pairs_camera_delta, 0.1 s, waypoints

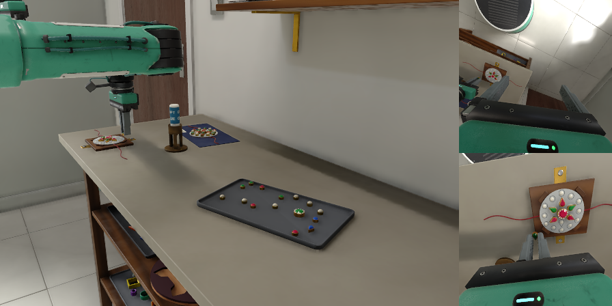R -325 -70 1219, 0 95 31, -59 -25 77, 11. L -664 -343 1214, 0 95 32, -74 -21 64, 110. Base. Camera 1174, 0 -95 -32

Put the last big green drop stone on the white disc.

R: position x=-39 y=-10 z=+42 rotation rx=+0.5 ry=+2.3 rz=+0.7 grip=-2 | L: position x=+0 y=+0 z=+0 rotation rx=+0.1 ry=+0.0 rz=+0.0 | base forward=+0 left=+0 turn_left=+0.0
